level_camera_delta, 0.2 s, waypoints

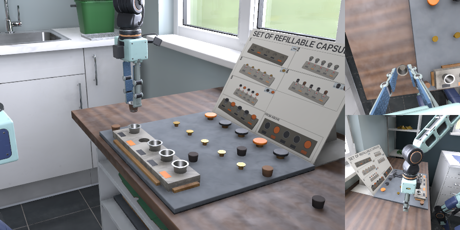R -120 349 1122, 0 100 1, 56 0 -83, 35. Camera 424, 0 34 94, 100 0 0

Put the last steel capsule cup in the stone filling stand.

R506471469500500500494
